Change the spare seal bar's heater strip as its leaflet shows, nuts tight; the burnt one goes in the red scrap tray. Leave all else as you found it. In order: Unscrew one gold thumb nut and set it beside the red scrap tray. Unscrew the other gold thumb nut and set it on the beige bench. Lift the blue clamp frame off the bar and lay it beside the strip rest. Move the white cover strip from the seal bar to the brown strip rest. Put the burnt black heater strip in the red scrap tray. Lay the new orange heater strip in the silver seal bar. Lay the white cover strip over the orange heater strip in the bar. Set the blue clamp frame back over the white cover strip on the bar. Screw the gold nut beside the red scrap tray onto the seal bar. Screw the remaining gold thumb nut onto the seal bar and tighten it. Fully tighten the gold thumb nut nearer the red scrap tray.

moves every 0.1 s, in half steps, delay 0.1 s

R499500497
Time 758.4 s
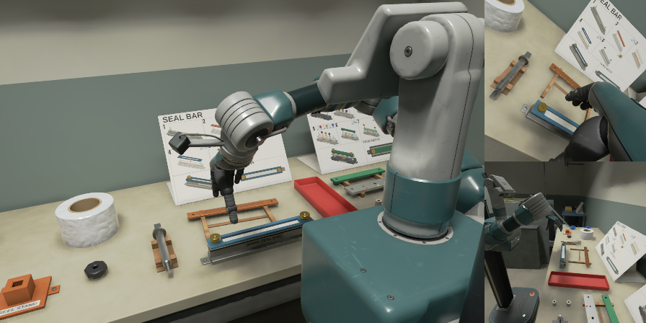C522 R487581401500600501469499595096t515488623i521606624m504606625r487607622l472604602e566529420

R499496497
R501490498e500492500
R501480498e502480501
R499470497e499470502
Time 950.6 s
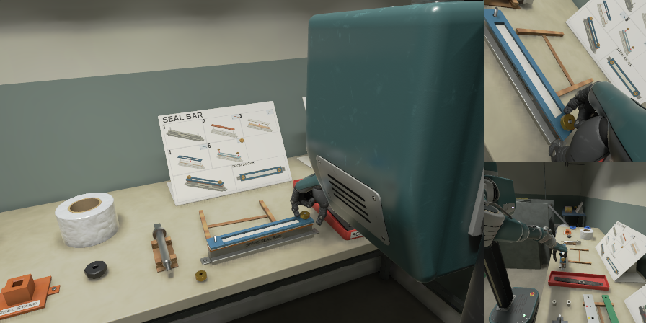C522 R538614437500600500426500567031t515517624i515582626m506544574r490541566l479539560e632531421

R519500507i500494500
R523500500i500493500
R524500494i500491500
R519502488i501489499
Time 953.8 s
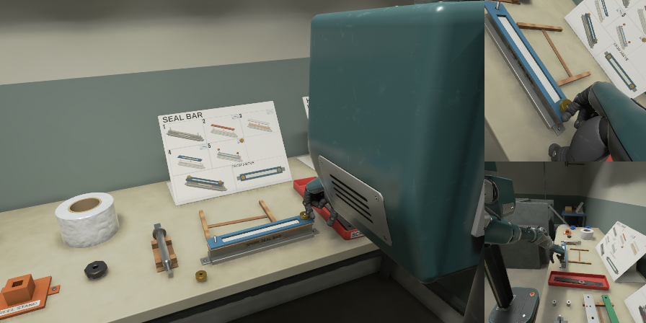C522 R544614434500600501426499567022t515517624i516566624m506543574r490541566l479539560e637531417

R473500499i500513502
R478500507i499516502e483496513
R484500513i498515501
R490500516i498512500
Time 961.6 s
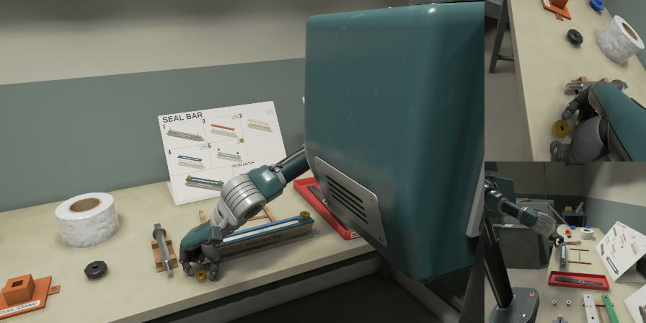C522 R471627403500600500405500532022t515521624i515572625m506543574r490540566l479539560e566549425

Rt500504500i500497500
Rt500506500i500495500
Rt500506500
Rt500505500i500495500
Rt500504500i500495500
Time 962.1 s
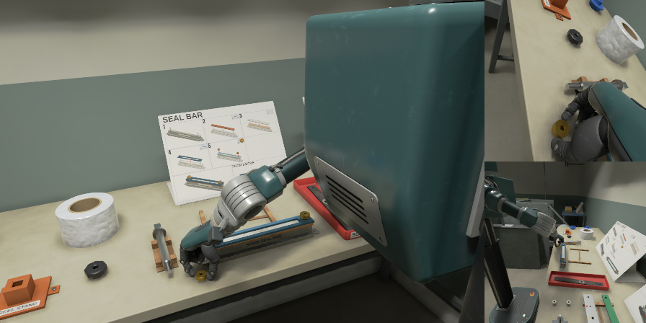C522 R471627403500600500405500532015t515526624i515569625m506543574r490540566l479539560e566549425

Rt500505500i500495500
Rt500500499i500499500
Rt501506498i501493498m500500499r500500499l500500499
Rt502513496i502487496m500500497r500500497l501500497
Rt502518495i503483494
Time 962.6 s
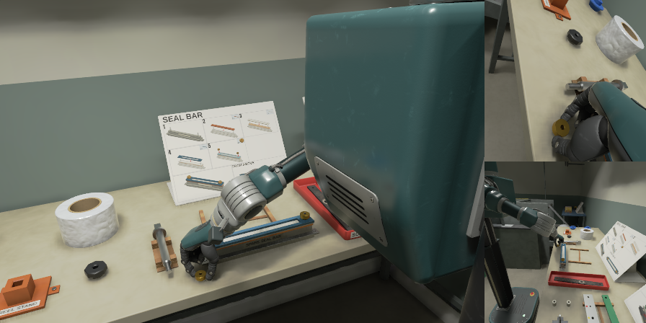C522 R471627403500600500405500532011t515529624i515566626m506543574r490540566l478539560e566549425

Ri502484495m500500497r500500497l501501497
Rm500500497r500500497l501500497
Rm500500497
Rm500500497r500500497l500500498
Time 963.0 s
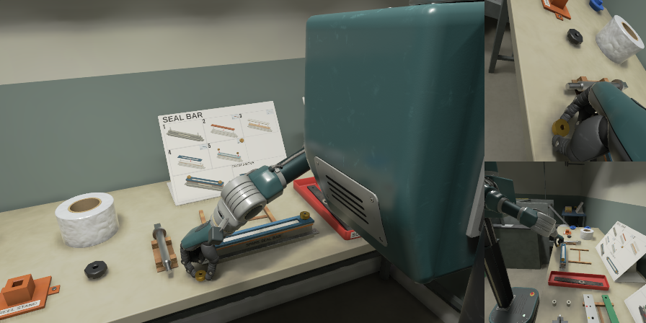C522 R471627403500600500405500532009t515530624i515564625m506544570r490540562l479540556e566549425

Rm500500497r500500497l500500498
R499496497
R499486497m500500497r499501497l500501498
R499470497
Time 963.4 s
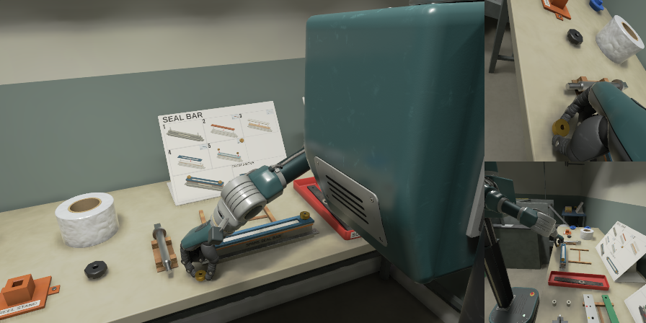C522 R471627403500600500405500532009t515530624i515564625m507544567r491540559l479539553e566549425

R501450498e501464515
R503434499m500501498r500501499l500501499e501450520
R503424503
R505424510500498500500
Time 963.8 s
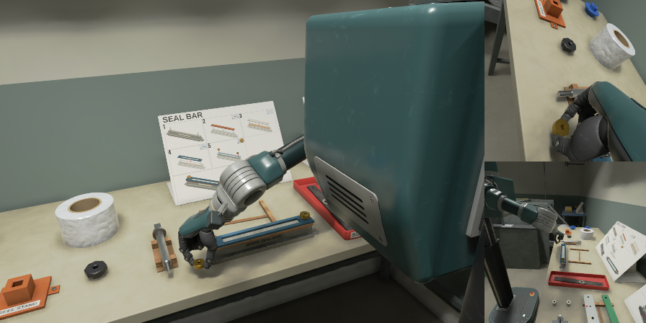C522 R471617403500600500405500532009t515530624i515565625m507544564r490541557l479541552e566542428

R509442522500488500500t501516495r500502499
R514464533500478500500
R516482542500472500500
R519492547500468500500
